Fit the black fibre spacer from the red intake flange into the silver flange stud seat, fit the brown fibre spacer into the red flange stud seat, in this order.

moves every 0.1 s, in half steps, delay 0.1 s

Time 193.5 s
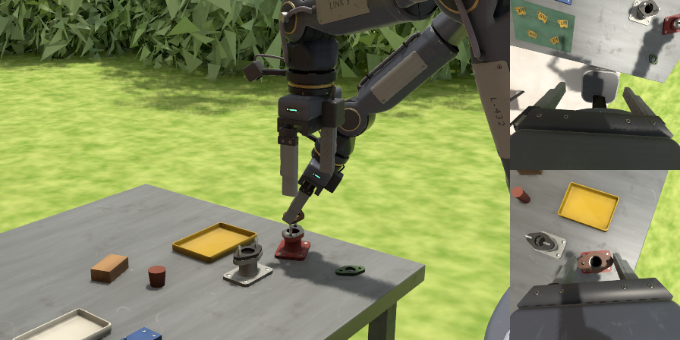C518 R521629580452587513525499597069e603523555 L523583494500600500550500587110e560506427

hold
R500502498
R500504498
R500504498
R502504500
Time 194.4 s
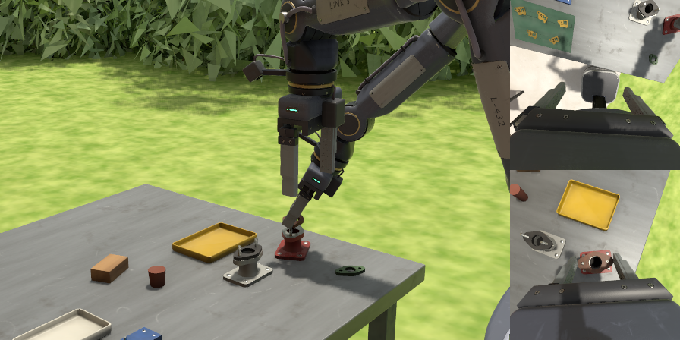C518 R521631580452587513524499597069e602524555 L523583494500600500550500587110e560506427

hold
hold
R502504498
R502510498
R502516498
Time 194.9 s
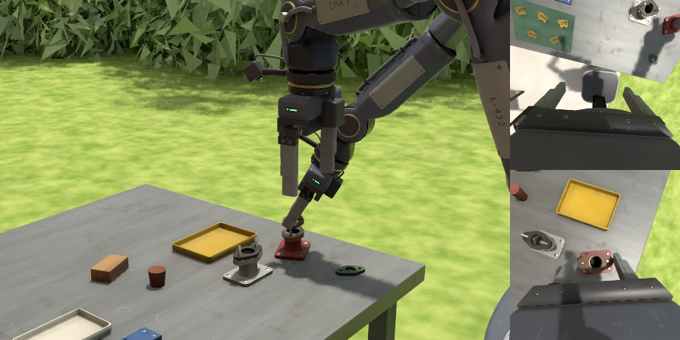C518 R521632580452587513525499597069e602525555 L523583494500600500550500587110e560506427

R502516498
R502512498
R502508500
R502506498
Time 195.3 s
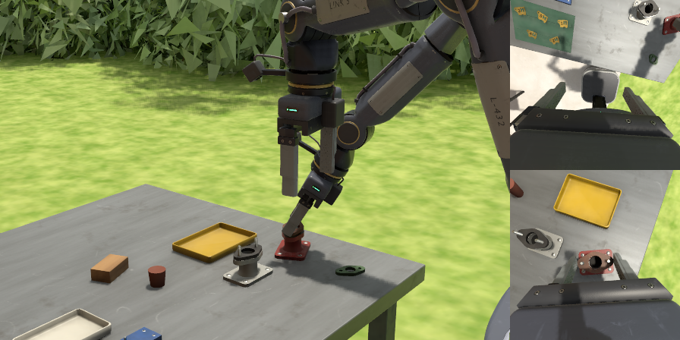C518 R521635580452587513525499597069e600526556 L523583494500600500550500587110e560506427

R502502498500500500512
hold
hold
hold
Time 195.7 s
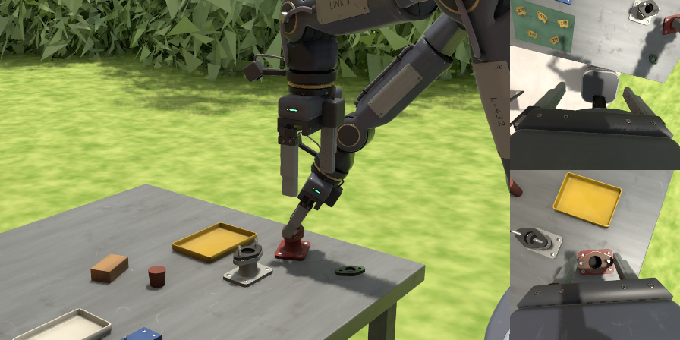C518 R521636580451586513525500597069e600527557 L523583494500600500550500587110e560506427

hold
hold
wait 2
R500486498
R502470498
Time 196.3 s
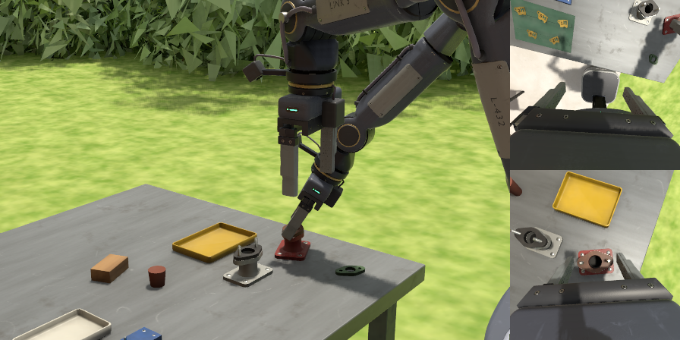C518 R521636580452587513524499597081e600527557 L523583494500600500550500587110e560506427

R504454499
R505444497
R510436489
R517430480
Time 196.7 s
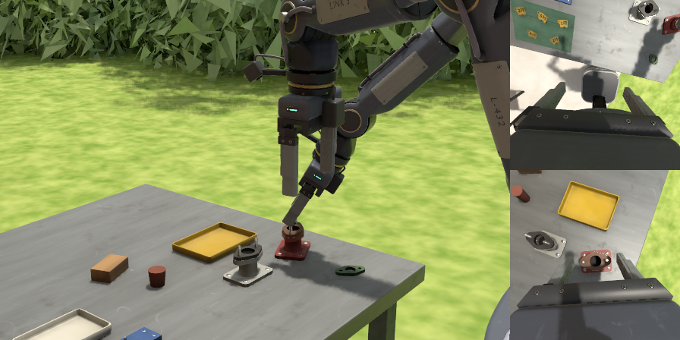C518 R521627580451586513524499597081e604522555 L523583494500600500550500587110e560506427

R522438473
R522454473
R518468478
R512480486
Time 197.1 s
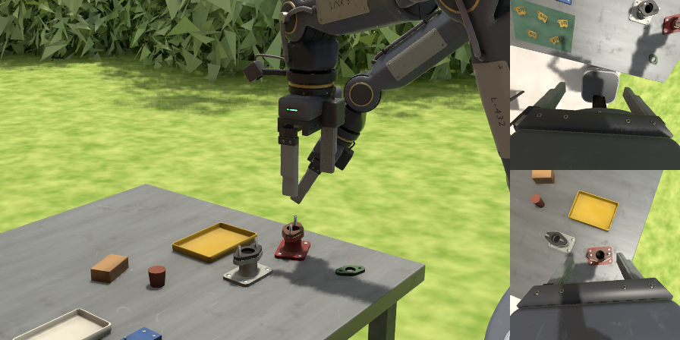C518 R525615575451586513524499597081e612515549 L523583494500600500550500587110e560506427

R507490493
hold
hold
hold
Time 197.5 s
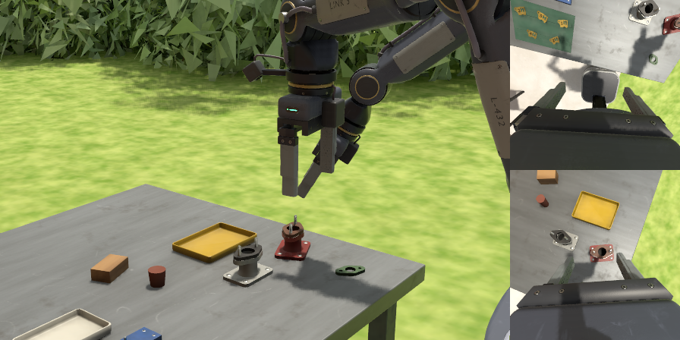C518 R527612573452587513524499597081e615513548 L523583494500600500550500587110e560506427

hold
hold
hold
hold
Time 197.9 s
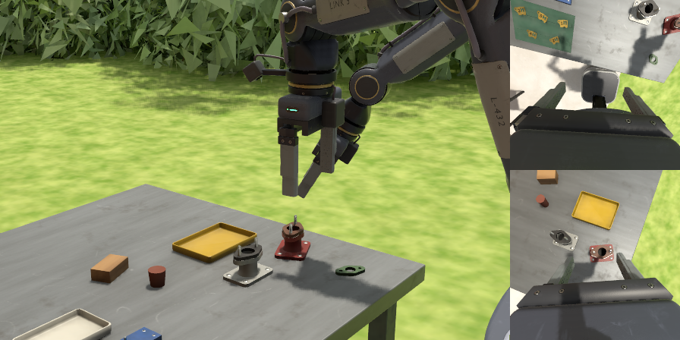C518 R527612573452587513524499597081e614513548 L523583494500600500550500587110e560506427

hold
hold
hold
hold
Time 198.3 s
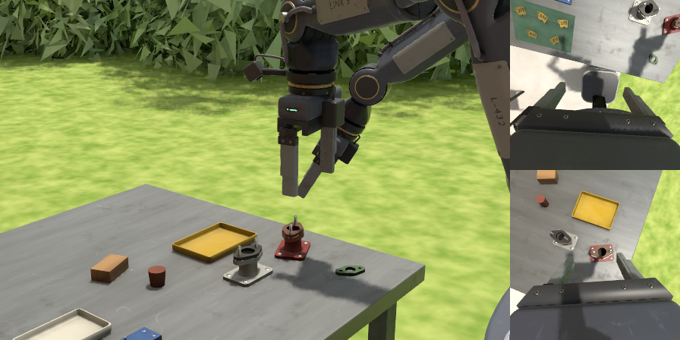C518 R527612573452587513524499597081e614513548 L523583494500600500550500587110e560506427

done
